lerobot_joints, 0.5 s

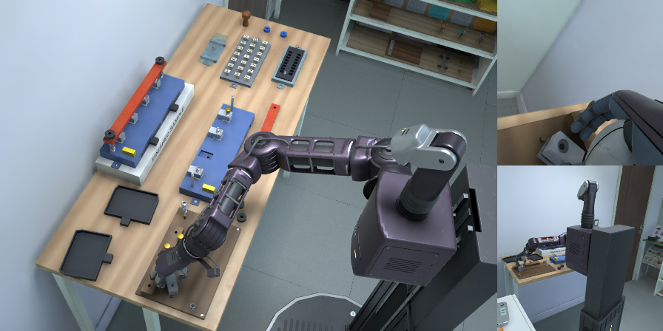R joints 72 14 -86 89 42 -67 58, 543 85 43, 0 0 -100, 92 40 0, 33, tips 13 16 104, 20 62 105, 5 62 105, -8 34 56, -18 32 50. Torso joints 704. Base. Camera 381 614 1284, 1 -59 -80, -99 -13 8
{"j1.pos": 72.1, "j2.pos": 13.9, "j3.pos": -86.5, "j4.pos": 89.0, "j5.pos": 41.7, "j6.pos": -67.1, "j7.pos": 58.0, "grip.pos": 41, "thumb_x.pos": 12.9, "thumb_y.pos": 16.2, "thumb_z.pos": 104.4, "index_x.pos": 20.3, "index_y.pos": 62.0, "index_z.pos": 105.2, "middle_x.pos": 5.2, "middle_y.pos": 62.4, "middle_z.pos": 105.3, "ring_x.pos": -8.4, "ring_y.pos": 33.6, "ring_z.pos": 55.7, "little_x.pos": -18.1, "little_y.pos": 32.5, "little_z.pos": 50.0, "t1.pos": 704.4, "forward.pos": 0.0, "left.pos": 0.0, "turn_left.pos": 0.0}

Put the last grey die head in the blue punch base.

{"j1.pos": 70.5, "j2.pos": 13.6, "j3.pos": -87.0, "j4.pos": 87.9, "j5.pos": 40.0, "j6.pos": -65.7, "j7.pos": 58.2, "grip.pos": 42, "thumb_x.pos": 13.1, "thumb_y.pos": 15.7, "thumb_z.pos": 104.4, "index_x.pos": 20.4, "index_y.pos": 62.4, "index_z.pos": 105.1, "middle_x.pos": 5.2, "middle_y.pos": 62.8, "middle_z.pos": 105.2, "ring_x.pos": -8.4, "ring_y.pos": 33.7, "ring_z.pos": 55.8, "little_x.pos": -17.9, "little_y.pos": 32.5, "little_z.pos": 50.0, "t1.pos": 704.4, "forward.pos": 0.0, "left.pos": 0.0, "turn_left.pos": 0.0}
